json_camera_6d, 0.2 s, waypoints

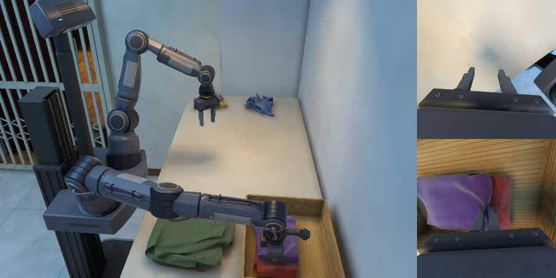R 216 378 1128, 14 73 67, -10 69 -72, 8. L -6 -81 1594, 1 85 52, -83 30 -47, 51. Base. Camera 973, -1 -85 -52
{"right": {"position": [0.216, 0.378, 1.128], "rotation": [0.985, -0.031, -0.170, -0.102, 0.686, -0.720], "gripper": 0.008}, "left": {"position": [-0.006, -0.081, 1.594], "rotation": [0.559, 0.427, -0.710, -0.829, 0.301, -0.472], "gripper": 0.051}, "base": [0.000, 0.000, 0.000]}

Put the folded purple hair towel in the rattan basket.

{"right": {"position": [0.217, 0.378, 1.128], "rotation": [0.985, -0.032, -0.170, -0.103, 0.684, -0.722], "gripper": 0.021}, "left": {"position": [-0.006, -0.081, 1.594], "rotation": [0.559, 0.427, -0.711, -0.829, 0.301, -0.472], "gripper": 0.051}, "base": [0.000, 0.000, 0.000]}
